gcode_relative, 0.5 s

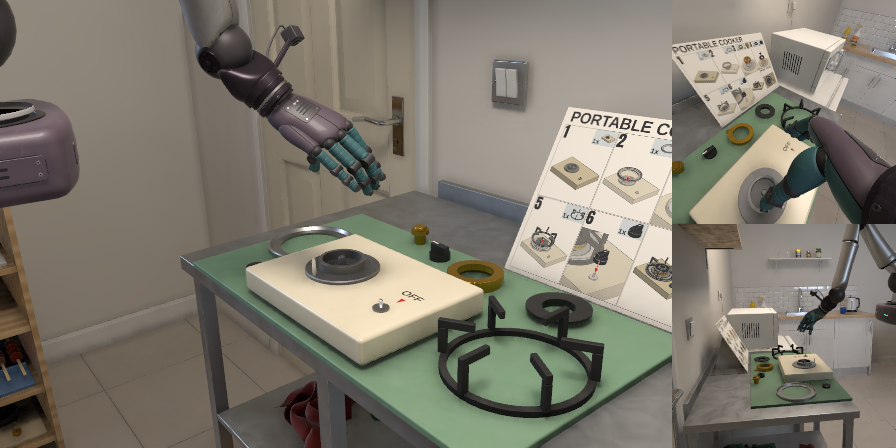R 511 -33 1088, 42 18 -89, 38 -93 -1, 96, tips 15 -12 123, 21 106 124, 4 106 125, -13 107 122, -28 104 102. Base. Camera 81 -839 1337, 43 84 -34, 88 -47 -5

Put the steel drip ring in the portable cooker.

G91 G1 X-1.4 Y-1.3 Z0.8 A0.1 B-0.4 C-0.8 S96.0
